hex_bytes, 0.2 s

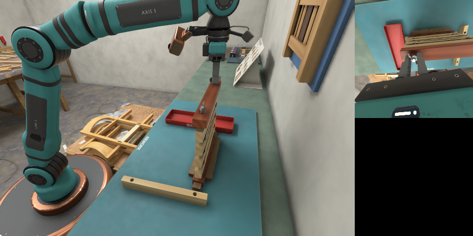R 120 213 573, 1 100 0, -21 0 -98, 17. Camera 1270, -2 54 84, 100 4 0

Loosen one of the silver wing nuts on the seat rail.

8097FD8097E97F38808A3
